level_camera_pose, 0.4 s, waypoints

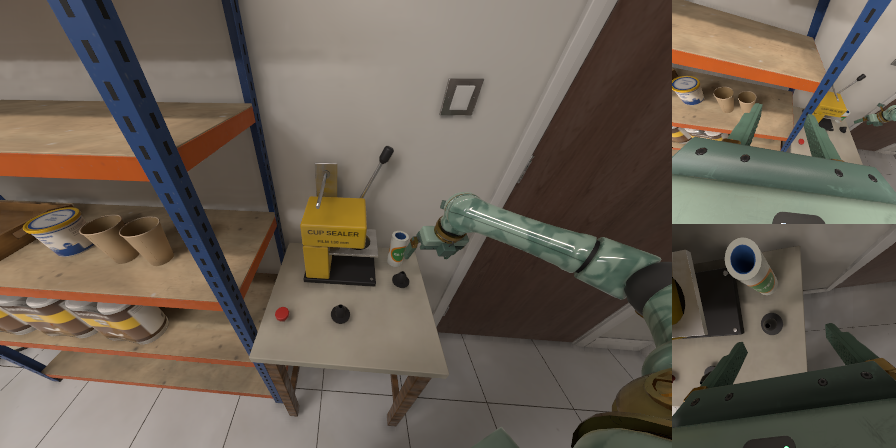R 269 480 464, -7 95 30, 100 5 5, 110. L -420 67 132, 13 39 91, 99 -2 -14, 60. Base. Head -22 38. Camera 646, 0 62 79, 100 0 0
R567620366493595530600505505110 L395517283513539591599498486060 B500500500 E500500

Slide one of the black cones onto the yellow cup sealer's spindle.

R566622366493595530600506505110
